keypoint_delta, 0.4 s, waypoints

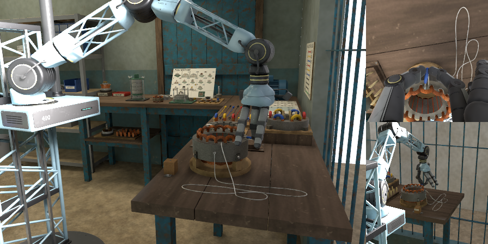R 247 277 980, 1 100 -1, -48 0 -88, 4, tips 0 -14 175, 30 118 162, 0 13 177, -30 118 163. Base. Camera 406, -1 22 98, 100 3 0

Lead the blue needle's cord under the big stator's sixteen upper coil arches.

R564500500494499497504499502t500509496i500487509m500486494r500487508 B500500500
